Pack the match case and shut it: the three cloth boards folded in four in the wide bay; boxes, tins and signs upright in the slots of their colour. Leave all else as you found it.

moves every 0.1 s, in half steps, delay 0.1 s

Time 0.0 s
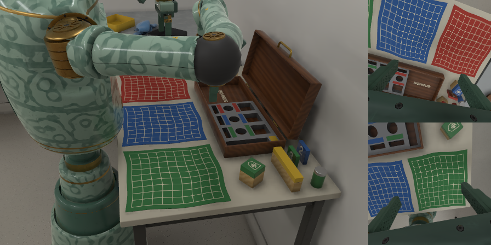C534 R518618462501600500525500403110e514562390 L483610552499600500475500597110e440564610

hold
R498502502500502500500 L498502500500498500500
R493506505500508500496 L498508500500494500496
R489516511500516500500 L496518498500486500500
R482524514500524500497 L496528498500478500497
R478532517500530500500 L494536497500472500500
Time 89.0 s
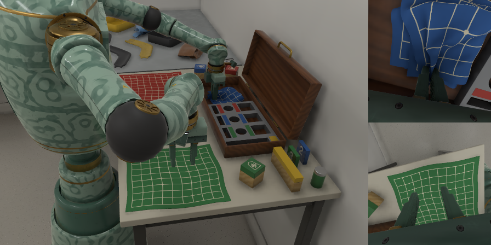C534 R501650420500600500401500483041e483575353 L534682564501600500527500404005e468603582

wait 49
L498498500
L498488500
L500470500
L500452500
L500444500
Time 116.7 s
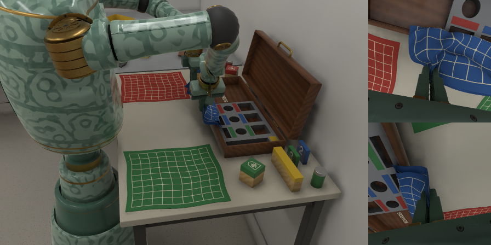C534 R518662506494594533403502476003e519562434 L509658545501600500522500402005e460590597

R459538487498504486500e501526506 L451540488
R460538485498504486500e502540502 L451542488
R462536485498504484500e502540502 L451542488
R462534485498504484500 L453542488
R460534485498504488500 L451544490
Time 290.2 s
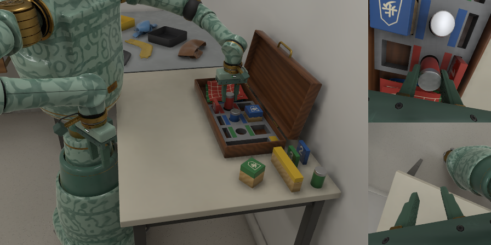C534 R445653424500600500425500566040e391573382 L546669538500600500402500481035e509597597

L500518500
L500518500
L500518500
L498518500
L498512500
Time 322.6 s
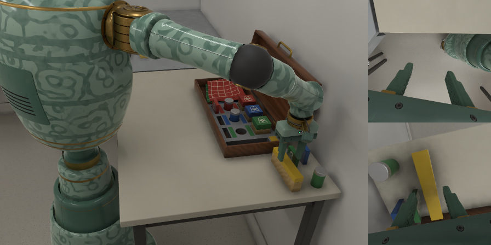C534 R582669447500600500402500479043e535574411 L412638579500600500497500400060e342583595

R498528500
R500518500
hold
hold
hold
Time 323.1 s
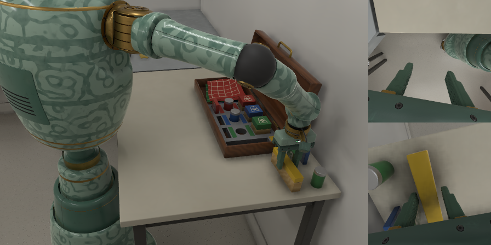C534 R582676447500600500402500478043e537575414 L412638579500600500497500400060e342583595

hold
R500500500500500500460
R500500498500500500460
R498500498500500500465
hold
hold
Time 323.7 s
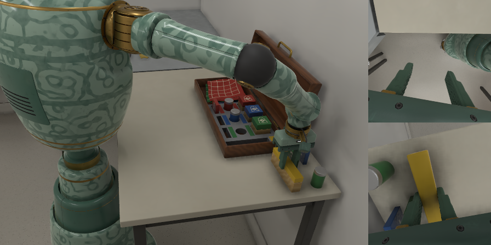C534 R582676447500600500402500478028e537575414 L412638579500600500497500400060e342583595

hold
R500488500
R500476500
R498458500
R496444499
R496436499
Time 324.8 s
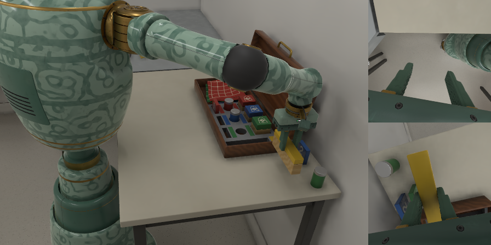C534 R579657448501600500401501490028e530572404 L412638579500600500497500400060e342583595

R470482512500530500500e490502487
R470484512500530500500e488504484
R476488515500530500500e493504491
R482494516500528502500
R486496518500528502500
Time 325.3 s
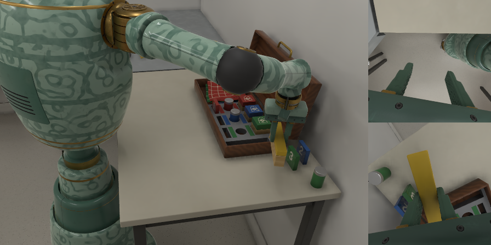C534 R572654451501600500401501515028e527572401 L412638579500600500496500400060e342582595

R488498519500530500500
R490498517500530500500
R488498517500530500500
R488498517500528500500
R490498517500528500500
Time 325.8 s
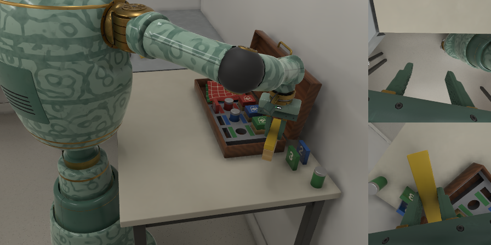C534 R569654457500600500410500543028e529573403 L412638579500600500496500400060e342582595

R490498517500530502500
R490498517500530502500
R489498519500530500500
R489498519500530500500
R490498517500530500500
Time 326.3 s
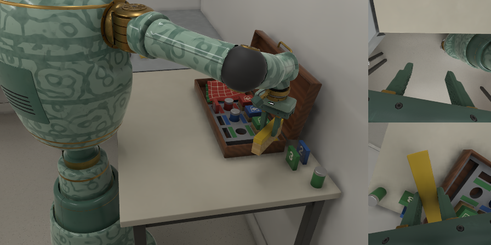C534 R567653461500600500424500565028e530573405 L412638579500600500497500400060e342582595

R490498517500530500500
R490500517500528500500
R488500519500528500500e505506509
R488498517500530500500e503508508
R490496517500530500500
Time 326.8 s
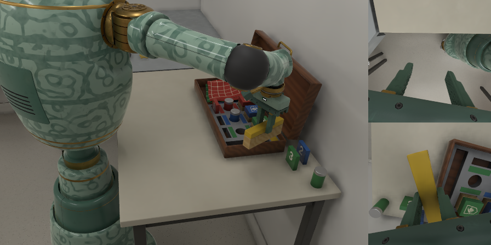C534 R564654465500600500442500581028e532573406 L412638579500600500497500400060e342582595

R490498517500530500500
R488500519500530500500
R486502528500528500500
R483506538500528500500
R482516546498526502500
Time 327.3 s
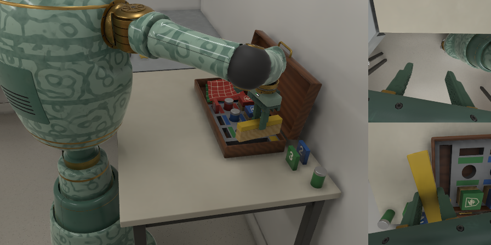C534 R561654471500600500466500594028e534574409 L412638579500600500497500400060e342582595

R484526546500522502500
R487540535500514500500
R493546519
R495542507
R498528504
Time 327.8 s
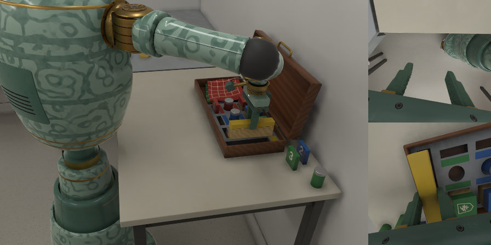C534 R558663481500600499482501598028e541574420 L412638579500600500496500400060e342582595

hold
R500502500
hold
hold
R500502498500500498500
R500504498
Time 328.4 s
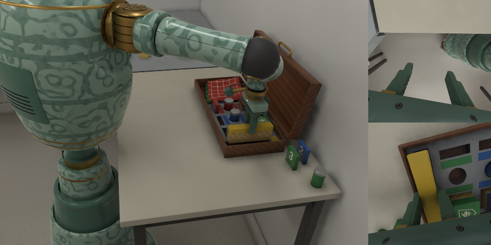C534 R558666481500600500481500598028e541574421 L412638579500600500497500400060e342582595

R500506498500500498500
R500510500
R500514500
R500518500
R498520500
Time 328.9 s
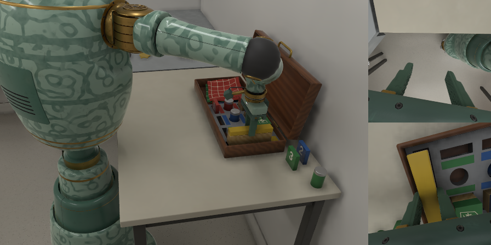C534 R558669481501600500481500598028e542575422 L412638579500600500497500400060e342582595

R498522500
R500518500
R500514500
hold
hold
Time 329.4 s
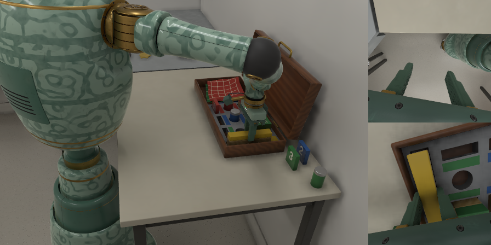C534 R558674481501600500481500598028e543576425 L412638579500600500497500400060e342582595

hold
hold
R500500500500500500514
R500500500500500500506
hold
hold
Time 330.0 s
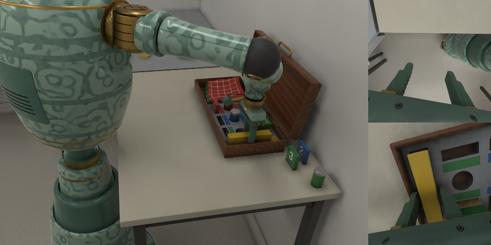C534 R558674481501600500481500598034e543576425 L412638579500600500497500400060e342582595

hold
hold
R500486498
R500472498500502500500
R503456494500506500500
R506448489500512500500
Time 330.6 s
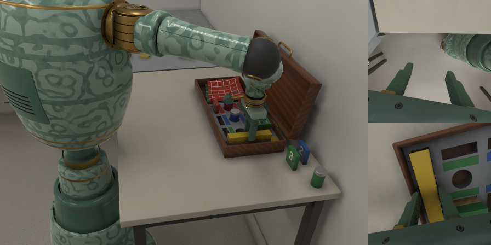C534 R558670481501600500482500598034e541575422 L412638579500600500497500400060e342582595

R511452479500522500500
R516464474500532502500
R518472470500536502500
R518474470500538502500
R520480472500538502500
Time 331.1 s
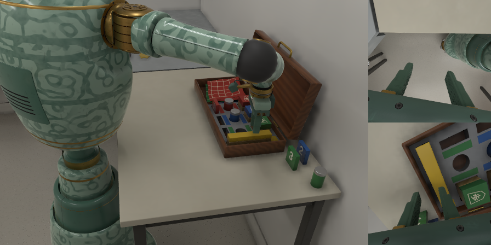C534 R562660475501600500507500600034e537573413 L412638579500600500497500400060e342582595

R521486477500536502500
R523492479500536500500
R525496481498536500500
R525500481498538500500
R524500483500536500500
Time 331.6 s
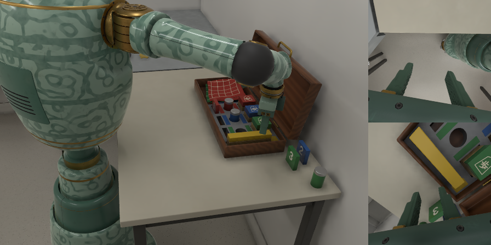C534 R567657469500600500536500593034e535573411 L412638579500600500497500400060e342582595

R525500481500536500500e497506496
R525500481500538500500e496506498
R522500483500538500500e498502500
R524498483500536500500e498498500
R525500481500536500500e500500502
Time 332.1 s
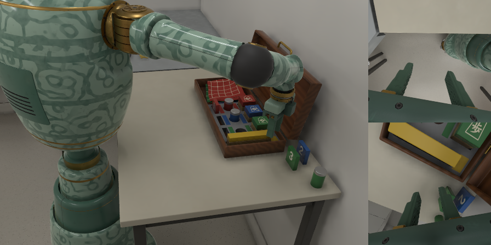C534 R574657464500600500568500573034e535574411 L412638579500600500497500400060e342582595

R525500481500536500500e498502500
R524500483500536500500e500502500
R524500483500538500500
R528502485498536500500
R533506492498536500500
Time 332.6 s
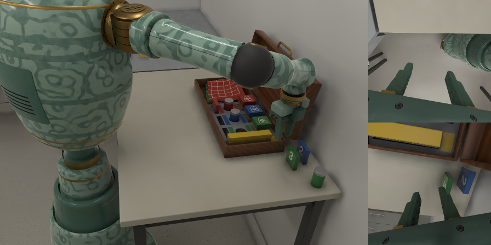C534 R580657460500600500587500550034e535574411 L412638579500600500497500400060e342582595

R540516501500536500500
R543522508500534500500
R537520509500524498500
R523512507500516498500
R510506501
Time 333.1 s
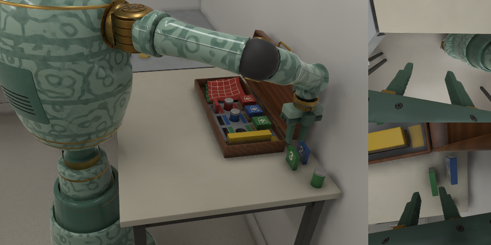C534 R590662460500600500598500521034e540574420 L412638579500600500497500400060e342582595

hold
hold
R500498500500500500500
R500500500
R500504500
R500512498
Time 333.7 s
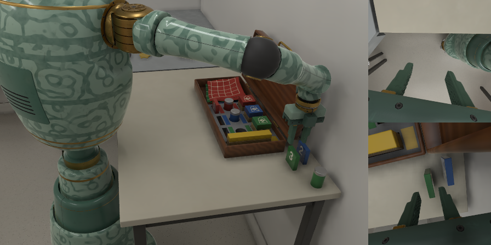C534 R591662460500600500598500519034e541574420 L412638579500600500497500400060e342582595

R500524498500502500500
R500534498500502500503
R500540498
R500542498500500500493
R500542498
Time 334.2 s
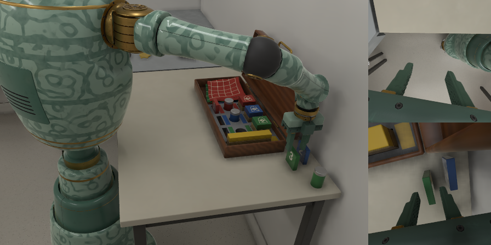C534 R591671460500600500598500518029e543576425 L412638579500600500497500400060e342582595

R500538500
R498528500
R498516500
R500506500
R500502500
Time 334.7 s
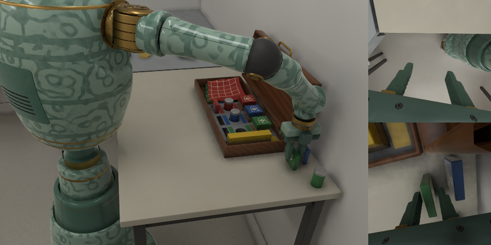C534 R591678460500600500598500518030e544578429 L412638579500600500497500400060e342582595

hold
hold
R500498500500502500471
hold
hold
hold
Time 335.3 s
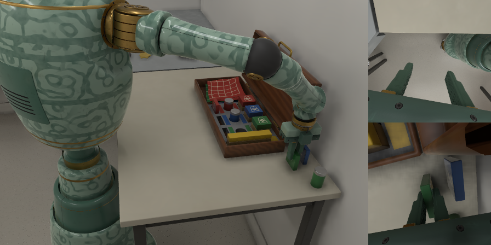C534 R591678460500600500598500518014e544578429 L412638579500600500497500400060e342582595

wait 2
R498488498
R498472498
R494448499
R488430500
R472426500500498500500
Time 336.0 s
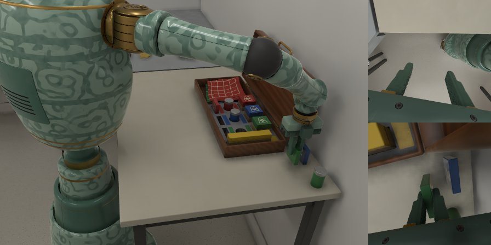C534 R590671460500600500598500517013e543576425 L412638579500600500497500400060e342582595

R455432506
R440442512
R433454518
R428470529
R428484543
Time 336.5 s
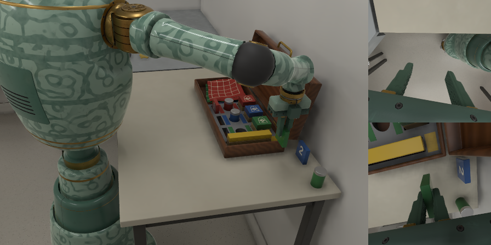C534 R577656463501600500598499518013e536573412 L412638579500600500497500400060e342582595

R429494553498500502500
R428498555
R428498557
R428498557
R430500557
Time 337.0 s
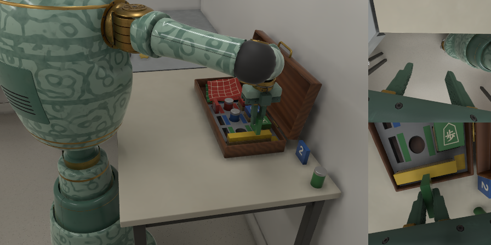C534 R559654477501600500598499518013e537573413 L412638579500600500497500400060e342582595

R432504556500500502500
R438514555
R445528551e527500556
R458546541e525500560
R474556531e519508555
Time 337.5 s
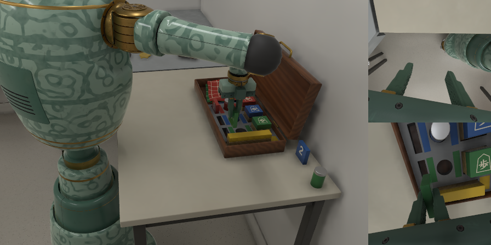C534 R543658492500600499598500518013e543574425 L412638579500600500496500400060e342582595

R486552516
R493536507
R498516502
hold
hold
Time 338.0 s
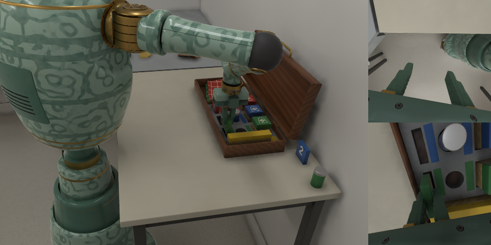C534 R541668495500600500598500518013e546576434 L412638579500600500496500400060e342582595

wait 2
R502502496
R504504497
R502506496
R500508498
R500512500
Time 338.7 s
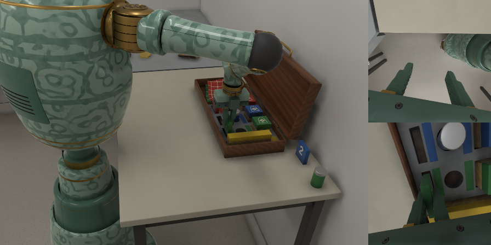C534 R541669494500600500598500518013e546576433 L412638579500600500497500400060e342582595

R500518500
R498520500
R498522500
R500518500
R500514500
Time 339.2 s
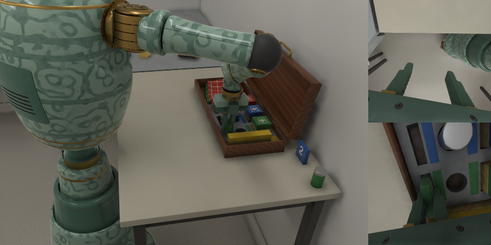C534 R541674494500600500598501518013e546578436 L412638579500600500497500400060e342582595

hold
hold
hold
hold
R500500500500500500514
R500500500500500500508
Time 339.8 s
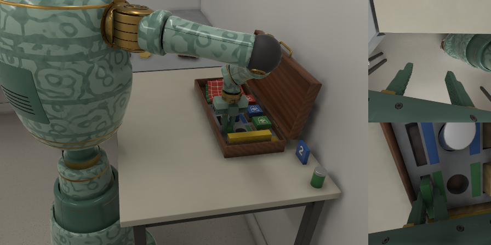C534 R541676494500600500598500518013e546578436 L412638579500600500497500400060e342582595

hold
hold
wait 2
R500488500
R500474498
R502456496
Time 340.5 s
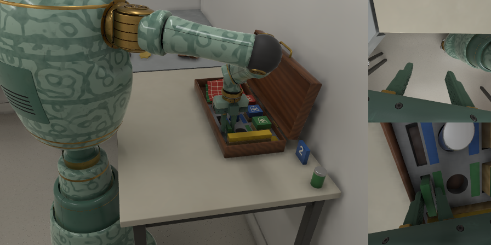C534 R541674495500600500598500518021e546578436 L412638579500600500497500400060e342582595

R505442491500500500505
R515440480
R527448465
R538460455502498500500
R547470450
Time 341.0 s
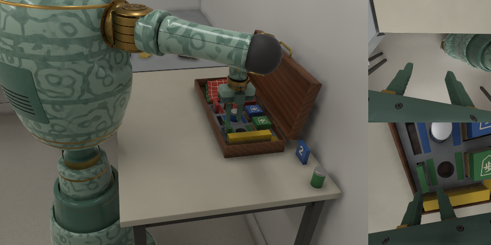C534 R545661489500600500598500518026e543574426 L412638579500600500497500400060e342582595

R555482449504500499500
R559490451508502499505
R561496451510500499500
R560498453510500499500
R562498456510500497500
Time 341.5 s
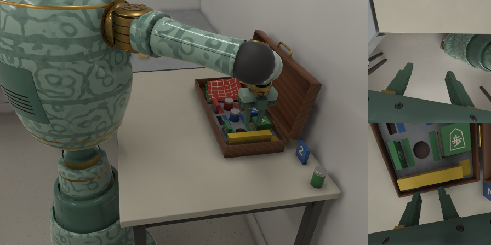C534 R560657476500600507598499519031e536573412 L412638579500600500497500400060e342582595

R564498454510500497504
R562498454510500499500e482504480
R562498454512502500503e486506484
R564500458512502498500e493504493
R565502466510500497500e501502504
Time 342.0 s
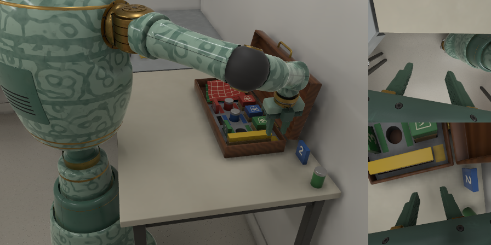C534 R576657464501599516598496518038e532574407 L412638579500600500497500400060e342582595

R567512482510500497500
R569520499509500495503
R569522511509500495500
R565522514509500495500
R551518513507500495500
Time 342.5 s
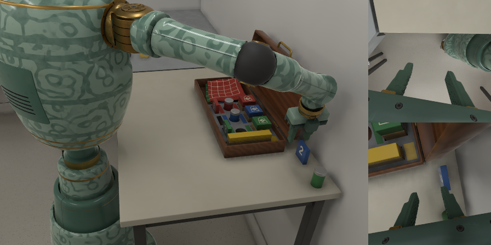C534 R595662462503597525598492518041e539574417 L412638579500600500497500400060e342582595

R531512508504500497500
R514506504
hold
R500500500
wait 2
R500504502
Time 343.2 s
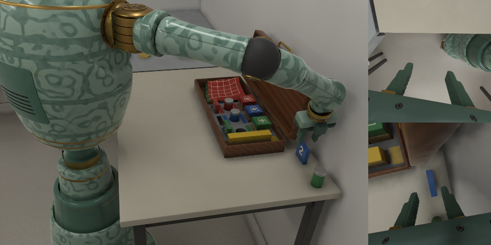C534 R600664463505596527598490518041e541575421 L412638579500600500497500400060e342582595

R500510502
R501522504
R501530508500502498500
R501536510
R501536510500502500503
